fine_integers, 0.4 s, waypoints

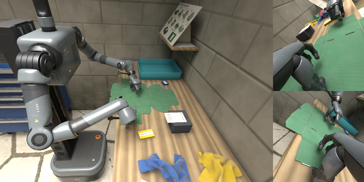R 450 -179 13, 3 12 -99, 20 97 13, 32, tips 17 13 110, 27 80 112, 6 44 75, -13 40 67. L 504 107 24, 9 -18 -98, -53 82 -21, 33, tips 17 -12 110, 27 -80 112, 6 -44 75, -13 -40 67. Base. Camera 434 -744 662, 8 80 -59, 100 -6 5
45027,-17885,1336,3218,31037,1961,3232,1726,1284,11035,2691,7967,11177,560,4365,7462,-1310,4017,6664,50435,10692,2395,-8649,29631,-3174,3316,1721,-1219,10998,2694,-7994,11156,560,-4375,7500,-1310,-4021,6694,0,0,0

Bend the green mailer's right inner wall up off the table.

45130,-17898,832,3351,30938,1890,3207,1736,1277,11028,2757,7979,11183,560,4367,7376,-1302,4015,6594,50434,10675,675,-8662,29596,-3172,3322,1726,-1197,10995,2689,-8042,11172,560,-4416,7504,-1311,-4023,6657,0,0,-9
